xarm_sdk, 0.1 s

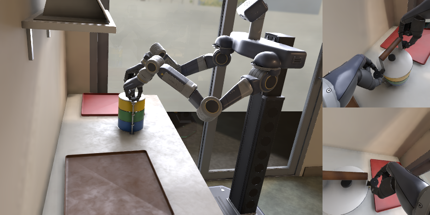R 611 -165 196, 13 22 -97, 86 -50 0, 11, tips 14 29 124, 15 65 125, 6 43 66, -10 40 59, -21 40 53. L 625 2 195, -14 -22 -97, -86 50 1, 10, tips 16 -29 124, 15 -65 125, 7 -44 67, -10 -40 59, -21 -39 53. Base. Camera 888 1340 706, -27 -89 -37, -96 26 9
right.set_servo_cartesian([610.7, -165.4, 196.1, 180.0, -15.1, 59.8])
right.set_gripper_position(95)
right.move_thumb(13.8, 28.8, 123.6)
right.move_index(15.4, 65.5, 125.2)
right.move_middle(6.4, 43.5, 65.7)
right.move_ring(-10.0, 39.9, 58.9)
right.move_little(-21.3, 39.9, 53.2)
left.set_servo_cartesian([625.4, 1.9, 195.2, 179.2, -14.9, -119.9])
left.set_gripper_position(90)
left.move_thumb(16.1, -29.4, 124.4)
left.move_index(15.0, -65.3, 125.1)
left.move_middle(6.7, -43.9, 66.8)
left.move_ring(-9.7, -40.0, 58.8)
left.move_little(-21.1, -39.2, 53.4)
base.move(0.0, 0.0, 0.0)

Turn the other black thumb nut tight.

right.set_servo_cartesian([611.8, -164.9, 196.1, 179.7, -14.7, 47.3])
right.set_gripper_position(0)
right.move_thumb(14.3, 31.2, 123.1)
right.move_index(15.5, 63.3, 124.1)
right.move_middle(6.4, 44.0, 66.8)
right.move_ring(-9.9, 40.0, 59.0)
right.move_little(-20.7, 39.8, 53.1)
left.set_servo_cartesian([626.3, 0.8, 195.5, 179.6, -15.1, -132.8])
left.set_gripper_position(0)
left.move_thumb(16.0, -32.3, 123.9)
left.move_index(15.5, -63.8, 124.6)
left.move_middle(6.7, -43.9, 66.2)
left.move_little(-20.9, -39.1, 52.8)
base.move(-0.1, -0.1, 0.0)
